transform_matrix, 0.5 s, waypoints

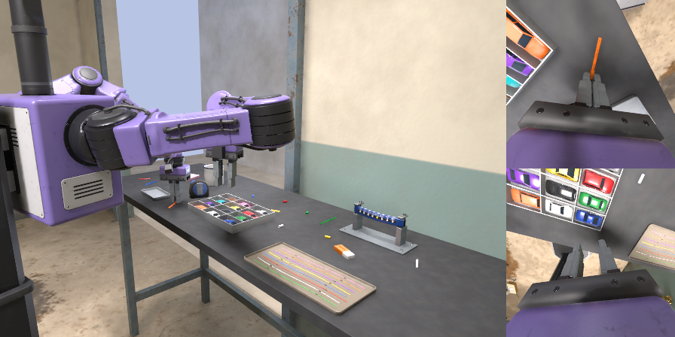R 421 -219 151, 0 1 -100, 21 -98 -1, 30. L 498 68 23, 0 -1 -100, -40 92 -1, 6. Base. Camera -339 -849 434, 80 56 -24, 57 -82 0
right matrix: 0.978 0.208 0.005 0.421 0.208 -0.978 0.011 -0.219 0.007 -0.009 -1.000 0.151; gripper: 0.030
left matrix: -0.919 -0.395 -0.001 0.498 -0.395 0.919 -0.010 0.068 0.005 -0.009 -1.000 0.023; gripper: 0.006
base: 0.000 0.000 0.000

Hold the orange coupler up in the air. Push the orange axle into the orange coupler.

right matrix: 0.978 0.210 0.002 0.421 0.210 -0.978 0.005 -0.219 0.003 -0.005 -1.000 0.151
left matrix: -0.918 -0.396 -0.005 0.498 -0.395 0.918 -0.005 0.068 0.007 -0.003 -1.000 0.015; gripper: 0.030
